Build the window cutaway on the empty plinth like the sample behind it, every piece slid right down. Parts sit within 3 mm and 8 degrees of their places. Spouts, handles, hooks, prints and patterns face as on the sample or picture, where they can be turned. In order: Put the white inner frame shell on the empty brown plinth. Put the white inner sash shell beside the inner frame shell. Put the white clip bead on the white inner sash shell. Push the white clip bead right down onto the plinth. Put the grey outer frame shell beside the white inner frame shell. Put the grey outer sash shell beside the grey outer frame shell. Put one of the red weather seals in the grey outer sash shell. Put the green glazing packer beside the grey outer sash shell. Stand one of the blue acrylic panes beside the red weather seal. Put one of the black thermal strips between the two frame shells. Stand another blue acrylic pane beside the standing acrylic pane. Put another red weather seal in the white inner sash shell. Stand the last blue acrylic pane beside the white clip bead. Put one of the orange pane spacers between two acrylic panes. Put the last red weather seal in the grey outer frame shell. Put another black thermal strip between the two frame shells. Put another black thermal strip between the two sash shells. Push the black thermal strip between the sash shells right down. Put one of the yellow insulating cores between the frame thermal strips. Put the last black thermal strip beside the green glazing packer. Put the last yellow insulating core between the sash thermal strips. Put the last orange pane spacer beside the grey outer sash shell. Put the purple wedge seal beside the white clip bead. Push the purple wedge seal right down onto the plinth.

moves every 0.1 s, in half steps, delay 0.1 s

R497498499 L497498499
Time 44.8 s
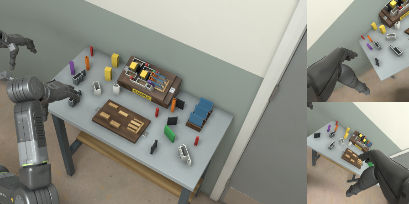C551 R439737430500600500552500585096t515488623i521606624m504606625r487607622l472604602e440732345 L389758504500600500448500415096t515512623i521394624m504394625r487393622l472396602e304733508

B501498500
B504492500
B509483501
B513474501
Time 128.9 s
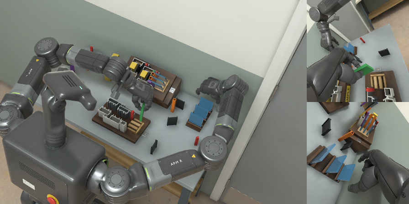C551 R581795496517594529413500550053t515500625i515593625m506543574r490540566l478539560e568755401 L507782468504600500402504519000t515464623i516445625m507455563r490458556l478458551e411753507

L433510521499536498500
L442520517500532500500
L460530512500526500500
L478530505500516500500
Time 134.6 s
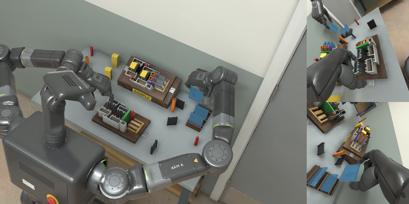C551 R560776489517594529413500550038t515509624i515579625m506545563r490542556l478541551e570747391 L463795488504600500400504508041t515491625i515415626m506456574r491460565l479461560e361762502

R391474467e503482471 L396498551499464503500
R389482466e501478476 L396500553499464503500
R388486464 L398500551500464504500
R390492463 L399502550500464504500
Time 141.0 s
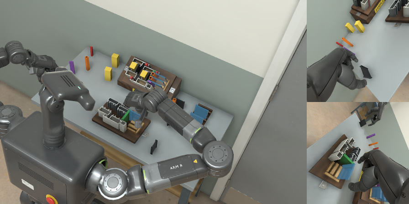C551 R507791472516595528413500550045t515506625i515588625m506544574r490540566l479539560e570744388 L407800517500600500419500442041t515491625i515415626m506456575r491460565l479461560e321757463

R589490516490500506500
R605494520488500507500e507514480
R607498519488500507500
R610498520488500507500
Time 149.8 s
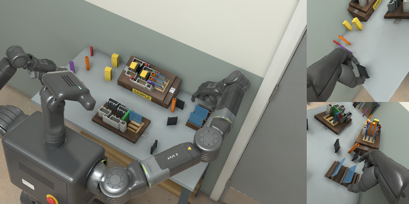C551 R575795485500600500413500550053t515501625i515593625m506544574r490540566l479539560e564752408 L407805517500600500419500442022t515480624i515430625m506456572r490460564l479461558e336802467

L503466497500498500500t502473493i503526492m500500497r500500497l501499497
L520448490500494500500m500500497r500500497
L549440478500490500500m500500497l500500498
L573444466500486500500m500500497r500500497l500500498e517434567
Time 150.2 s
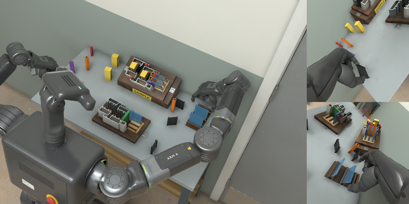C551 R575794485500600500413500550053t515501625i515593625m506544574r490540566l479539560e564752408 L411797515500600500421500439022t515480624i514430625m507456568r490460560l479460555e336795473

L585456459500484500500e539448573
L591468454500484500500m500500497r500499497l500499498e570476581
L597474452500484500500e589482587
L601478452499484498500m500500497l500499498e600474585
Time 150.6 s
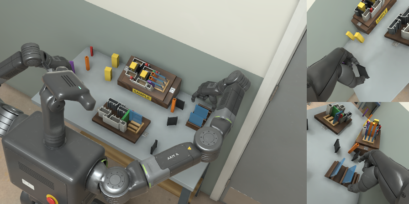C551 R575795485500600500413500550053t515501625i515593625m506544574r490540566l479539560e564752408 L429791507499600500428499431022t515480624i514430625m507456565r491459557l479460553e348788489

L603480451501484497500m500499498r499499499e605460578
L602486449502484499500e613452570
L604488449500484500500e621444563
L604490449500484500500r500498499l500499499e623436553
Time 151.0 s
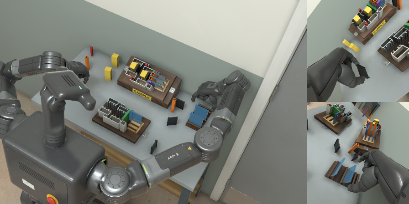C551 R575794485500600500413500550053t515501625i515593625m506544574r490540566l479539560e564752408 L449788498499600500436500423022t515480624i514430625m507455563r490458557l478459551e370779503

L603494451499484498500e620430539
L602496449500484500500e620422529
L599500451500484500500e616420515
L586504456500486500500e598426503
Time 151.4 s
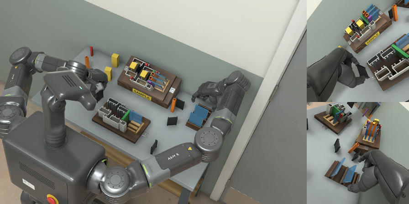C551 R575795485500600500413500550053t515501625i515593625m506544574r490540566l479539560e565752408 L470787488499600500444499417022t515480624i514430625m507455563r490457556l478458551e394764509

L561516469499490498500e566448497
L534518482499494498500e535468496
L512514493e513488499
hold
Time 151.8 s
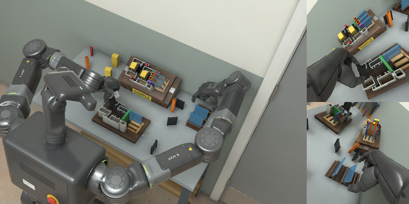C551 R575795485500600500413500550053t515501625i515593625m506544574r490540566l479539560e565752408 L479791484499600500449499414022t515480624i514430625m507455563r490457556l478458551e403756508

hold
hold
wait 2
L496498502
hold
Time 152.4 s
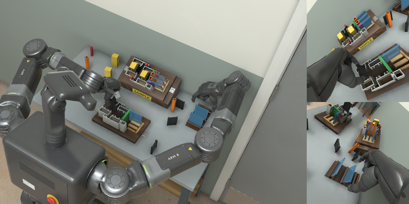C551 R575795485500600500413500550053t515501625i515593625m506544574r490540566l479539560e565752407 L479791484499600500449499414022t515480624i514430625m507455563r490457556l478458551e403756509

hold
hold
L497500499
L496502500500502500500e493488499
L496506500e489484500
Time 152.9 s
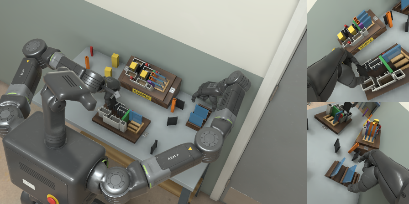C551 R575795485500600500413500550053t515501625i515593625m506544574r490540566l479539560e565752407 L479791484499600500449499414022t515480624i514430625m507455563r490457556l478458551e403755509

L496506500e491484499
L497506499e497492499
hold
hold
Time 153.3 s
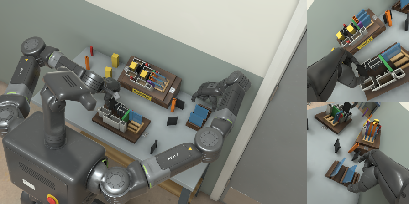C551 R575795485500600500413500550053t515501625i515593625m506544574r490540566l479539560e565752408 L479792484499600500448499415022t515480624i514430625m507455563r490457556l478458551e402753508

hold
L498504501
L498508501
L497516499
L497520499
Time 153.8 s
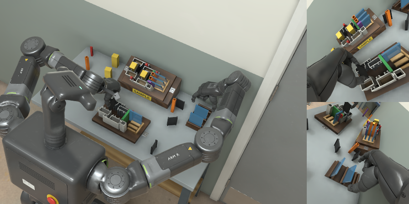C551 R575795485500600500413500550053t515501625i515593625m506544574r490540566l479539560e565752408 L479793484499600500448500415022t515480624i514430625m507455563r490457556l478458551e401754508

L497516499
hold
L497502499
hold
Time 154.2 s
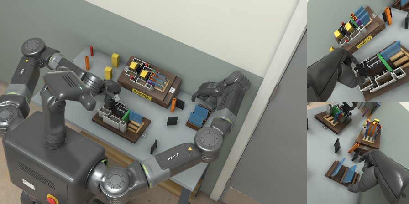C551 R575795485500600500413500550053t515501625i515593625m506544574r490540566l479539560e564752408 L479796484499600500448500415022t515480624i514430625m507455563r490457556l478458551e401755509

hold
L497504499
L498508501
L498516501
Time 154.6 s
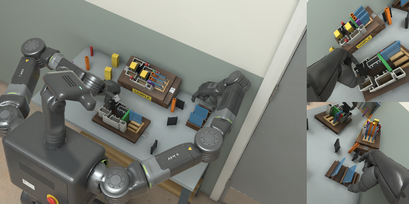C551 R575795485500600500413500550053t515501625i515593625m506544574r490540566l479539560e564752408 L479796484499600500448499415022t515480624i514430625m507455563r490457556l478458551e401755509

L497524499
L497530499
L497530499t501473493
L497522499
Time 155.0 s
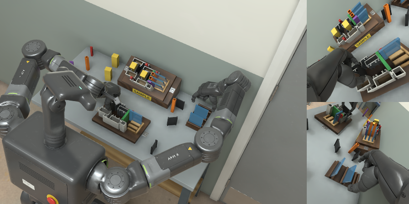C551 R575795485500600500413500550053t515501625i515593625m506544574r490540566l479539560e564752408 L479801484499600500448499415022t515480624i514430625m507455563r490457556l478458551e401758509

hold
hold
hold
R497508499t500502500i500498500 L496502500t501479495i503519494
R497520499t500504500i500495500 L495498498t500493499i501507499
